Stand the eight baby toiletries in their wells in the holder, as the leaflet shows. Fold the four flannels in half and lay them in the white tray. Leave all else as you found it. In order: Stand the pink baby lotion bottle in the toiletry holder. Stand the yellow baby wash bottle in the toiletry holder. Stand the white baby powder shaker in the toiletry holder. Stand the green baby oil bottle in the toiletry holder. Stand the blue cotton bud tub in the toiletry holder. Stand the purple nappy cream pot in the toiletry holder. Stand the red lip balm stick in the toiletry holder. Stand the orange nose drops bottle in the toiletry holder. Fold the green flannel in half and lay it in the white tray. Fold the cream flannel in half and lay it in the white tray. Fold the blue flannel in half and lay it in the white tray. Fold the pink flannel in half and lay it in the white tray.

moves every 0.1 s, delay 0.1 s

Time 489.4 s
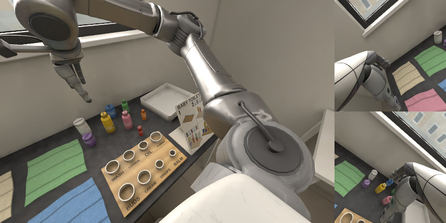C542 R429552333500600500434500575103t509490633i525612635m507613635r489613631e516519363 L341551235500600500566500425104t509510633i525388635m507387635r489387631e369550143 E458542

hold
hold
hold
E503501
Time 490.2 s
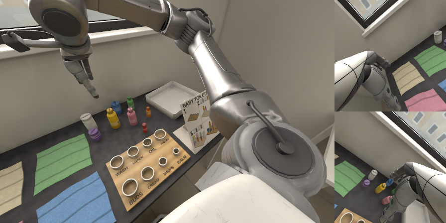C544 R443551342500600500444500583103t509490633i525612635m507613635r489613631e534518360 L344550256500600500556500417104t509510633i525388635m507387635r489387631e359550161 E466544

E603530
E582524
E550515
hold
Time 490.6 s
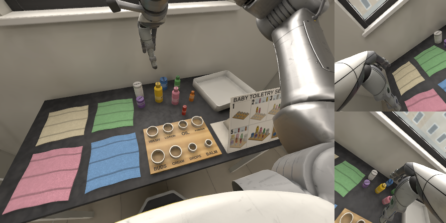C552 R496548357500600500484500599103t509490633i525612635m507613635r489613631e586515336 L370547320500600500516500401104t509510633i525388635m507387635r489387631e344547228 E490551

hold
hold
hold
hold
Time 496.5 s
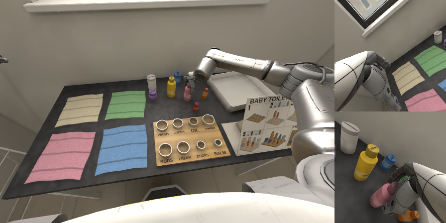C552 R535631399500600500487500599066t512510634i525593635m507593635r489543571e610561325 L372547324500600500514500401104t509510633i525388635m507387635r489387631e344547233 E492552

R501500499
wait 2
Rt501504500i500496500m500496500
Rt501505500i500495500m500495500
Rt501505500i500495500m500495500
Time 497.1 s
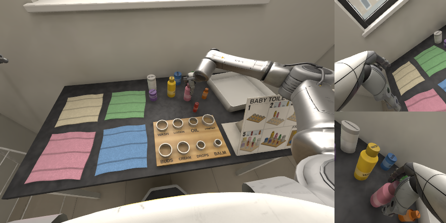C552 R535631399500600500487500599063t512511634i525591635m507591635r489543571e610561325 L372547324500600500514500401104t509510633i525388635m507387635r489387631e344547233 E492552

Rt501504500i500495500m500495500
Rt501504500i500495500m500495500
Rt501504500i500495500m500495500
Rt501504500i500495500m500495500
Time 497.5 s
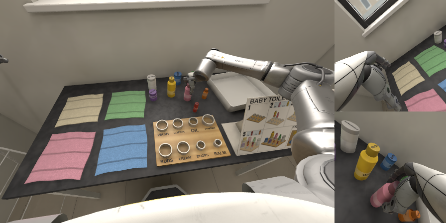C552 R535631399500600500487500599051t513517634i525584635m507584635r489543571e610561325 L372547324500600500514500401104t509510633i525388635m507387635r489387631e344547233 E492552

Rt501504500i500495500m500495500
Rt500499500i500495500m500495500
Ri500495500m500495500
Rt500504500i500499500m500499500
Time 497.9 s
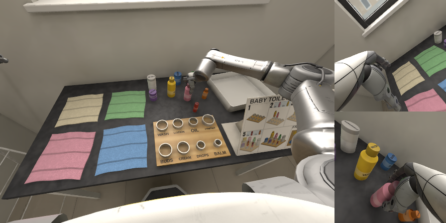C552 R535631399500600500487500599045t513518634i525579636m507579636r489543571e610561325 L372547324500600500514500401104t509510633i525388635m507387635r489387631e344547233 E492552

Rt501514498i500497499m500497498r500500498
Rt502523496i499493498m500493497r500500497
Rt502522496i499490498m499490497r500500497
Rt502522496i499488498m499489497r500500497
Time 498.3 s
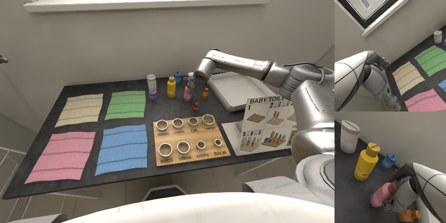C552 R535631399500600500487500599041t514521634i525579635m507578635r489543569e610561325 L372547324500600500514500401104t509510633i525388635m507387635r489387631e344547233 E492552

Rt501521496r500500497
Rt501521495r500500497
Rt502522495r500500497
Rt501522495r500501497
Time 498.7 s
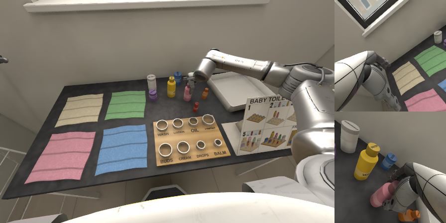C552 R535631399500600500487500599041t514521634i526578635m506577635r489544565e610561325 L372547324500600500514500401104t509510633i525388635m507387635r489387631e344547233 E492552

Rt501522495r500501497
Rt501522495r500501497
R500496499t501522495r500501498
R501491499t501522495r500501499
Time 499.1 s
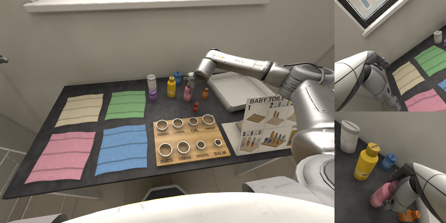C552 R535630398500600500487500599041t514521634i526578635m506577635r489545561e610561325 L372547324500600500514500401104t509510633i525388635m507387635r489387631e344547233 E492552

R501482499t501522495r500502499
R501474499t501522495
R500468498t501522495
R499465496t501522495
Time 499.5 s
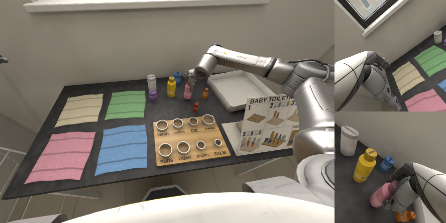C552 R535623398500600501487499599041t514521634i526578635m506577635r489547560e611556325 L372547324500600500514500401104t509510633i525388635m507387635r489387631e344547233 E492552

R497470490t501522495
R494480480t501522495
R492489472t501522495
R489495466t501522495
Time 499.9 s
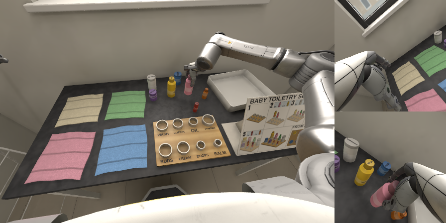C552 R533612391499600501487499599041t514521634i526578635m506577635r489547560e614550324 L372547324500600500514500401104t509510633i525388635m507387635r489387631e344547233 E492552

R488498463t501522495
R488500463499499499500t501522495m501491497
R488500463t501522495
R487499463t501522495
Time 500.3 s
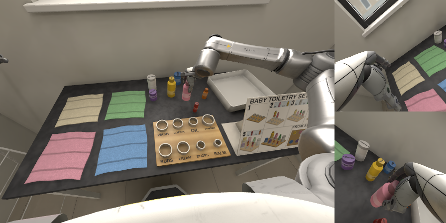C552 R528612377500600501487499599041t514521634i526578635m507577635r489547560e614550324 L372547324500600500514500401104t509510633i525388635m507387635r489387631e344547233 E492552

R487499462t501522495
R487500462t501522495
R487500462t501522495
R487499462t501522495
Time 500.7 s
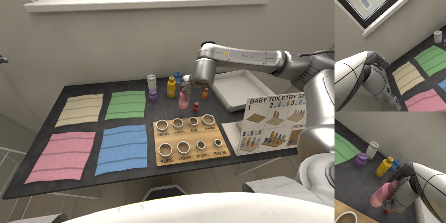C552 R521612359500600501487499599041t514521634i526578635m507578635r489547560e612551325 L372547324500600500514500401104t509510633i525388635m507387635r489387631e344547233 E492552

R488500464t501522495
R488502465t501522495
R491505471t501522495e487514506
R494510481t501522495e491514504
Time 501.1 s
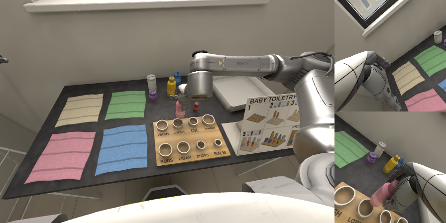C552 R517613346500600501487499599041t514521634i526578635m507578635r489547560e607555329 L372547324500600500514500401104t509510633i525388635m507387635r489387631e344547233 E492552

R498513490t501522495
R500511495t501522495i498488497
R501506498t501522495
Rt501522495
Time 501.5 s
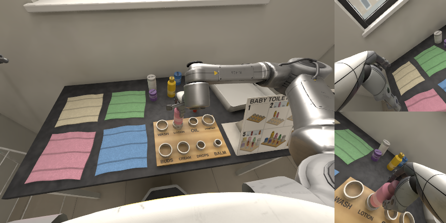C552 R515618343500600500487500599041t514521634i526578635m507578635r489547560e605558329 L372547324500600500514500401104t509510633i525388635m507387635r489387631e344547233 E492552

R500499499t501522495m499491498
Rt501522495
R501499499t501522495
Rt501522495
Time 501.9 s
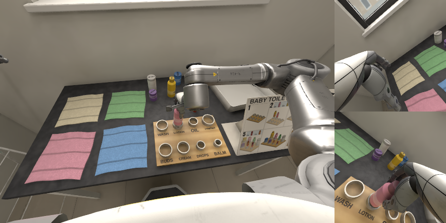C552 R515618343500600500487500599041t514521634i526578635m507577635r489547560e605559329 L372547324500600500514500401104t509510633i525388635m507387635r489387631e344547233 E492552

Rt501522495
R502499499t501522495
Rt501522495
Rt501522495
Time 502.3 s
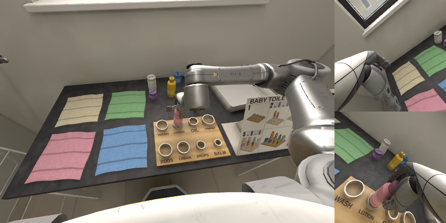C552 R515618343500600500487500599041t514521634i526578635m507577635r489547560e605559329 L372547324500600500514500401104t509510633i525388635m507387635r489387631e344547233 E492552

Rt501522495
Rt501522495
R501499499t501522495
R502500499t501522495
R502502500t501522495
R502503500t501522495
R501504499t501522495
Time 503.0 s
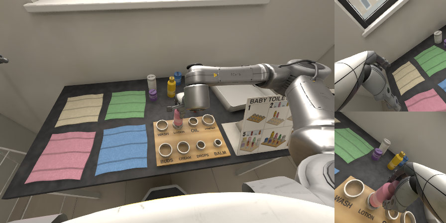C552 R516619343500600500487500599041t514521634i526578635m507577635r489547560e606559328 L372547324500600500514500401104t509510633i525388635m507387635r489387631e344547233 E492552

R501504499t501522495
R501504499t501522495
R501504499t501522495
R501504499t501522495
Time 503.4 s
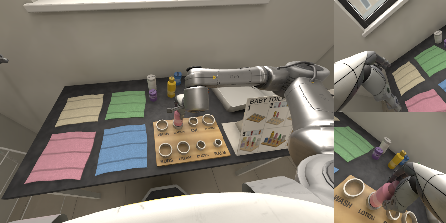C552 R516622343500600500487500599041t514521634i526578635m507577635r489547560e606561328 L372547324500600500514500401104t509510633i525388635m507387635r489387631e344547233 E492552

R501504499t501522495
R501504499t501522495
R501504499t501522495
R501504499t501522495
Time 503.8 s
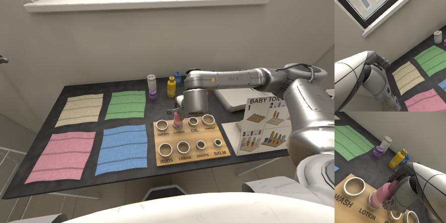C552 R516624343500600500487500599041t514521634i526578635m507577635r489547560e606562328 L372547324500600500514500401104t509510633i525388635m507387635r489387631e344547233 E492552

R501504499t501522495
R501504499t501522495
R501504499t501522495
R501503499t501522495
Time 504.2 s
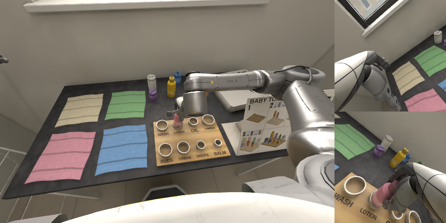C552 R516627343500600500487500599041t514521634i526578635m507577635r489547560e605564328 L372547324500600500514500401104t509510633i525388635m507387635r489387631e344547233 E492552

R501503499t501522495
R501504499t501522495
R501498499t501522495
Rt501522495
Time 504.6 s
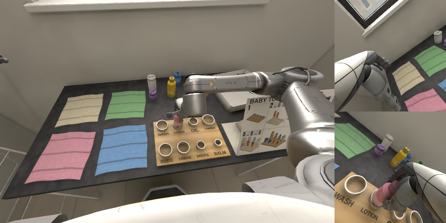C552 R516628343500600500487500599041t514521634i526578635m507577635r489547560e605564328 L372547324500600500514500401104t509510633i525388635m507387635r489387631e344547233 E492552

R501499500t501522495
Rt501522495m501491497
Rt501522495
Rt501522495
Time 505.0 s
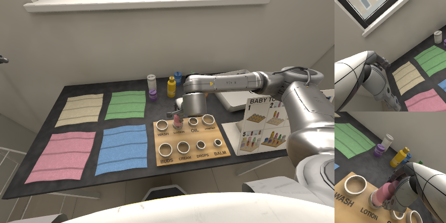C552 R516627343500600500487500599041t514521634i526578635m507577635r489547560e605564328 L372547324500600500514500401104t509510633i525388635m507387635r489387631e344547233 E492552

R501499499t500519496i498490498m500492498
Rt500508499i499496499m500497499
Rt500499500i500501500m499500500
Rm500501500
Ri500501500
Rt500500499i500501500m500501500
Rt500498500i500502500m500502500
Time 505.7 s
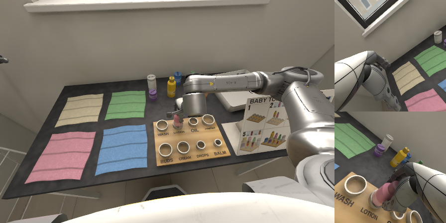C552 R516627343500600500487500599045t513518634i526580635m507579635r489547560e605564328 L372547324500600500514500401104t509510633i525388635m507387635r489387631e344547233 E492552

Rt499495500i500506500m500508500r500499502
Rt499492500i500509500m500510500r500498506
Rt499491500i500511500m500511500r500497507
Rt499494500m499508500r500498507
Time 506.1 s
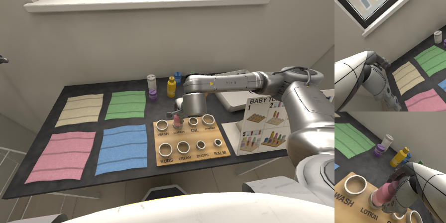C552 R516627343500600500487500599065t512509634i526591635m507591636r489544567e605564328 L372547324500600500514500401104t509510633i525388635m507387635r489387631e344547233 E492552

Rr500499505
hold
Rr500500502
hold
hold
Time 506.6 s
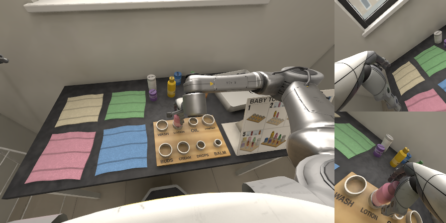C552 R516627343500600500487500599070t512508634i526593635m507594636r489544571e605564328 L372547324500600500514500401104t509510633i525388635m507387635r489387631e344547233 E492552

R502494499
R502487499
R501478499
R500471499
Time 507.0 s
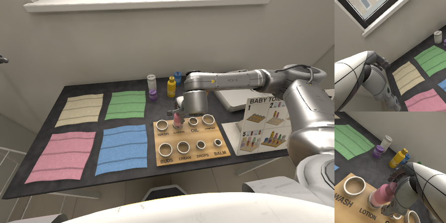C552 R516620343500600500487500599070t512508634i526593635m507594636r489544571e606561328 L372547324500600500514500401104t509510633i525388635m507387635r489387631e344547233 E492552

R500466499
R501463501
R500467506
R499474514i500501500
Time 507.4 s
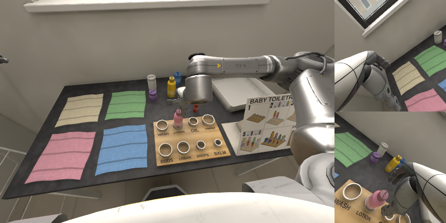C552 R515607344500600500487500599070t512508634i526593635m507594636r489544571e606551330 L372547324500600500514500401104t509510633i525388635m507387635r489387631e344547233 E492552

R498485525
R497494534
R497498538
R497499539t500499500i500501500m500501500
